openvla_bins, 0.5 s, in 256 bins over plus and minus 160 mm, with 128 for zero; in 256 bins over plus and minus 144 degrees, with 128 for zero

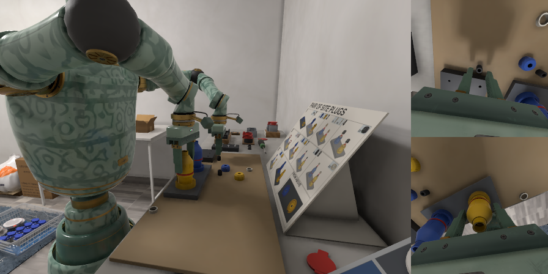R -61 82 602, 1 98 22, -40 20 -89, 61. L 58 59 873, 1 98 22, -19 22 -96, 30. Camera 303, -1 -98 -22

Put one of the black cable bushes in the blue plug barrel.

128 128 128 128 74 116 141 128 128 128 128 128 128 68
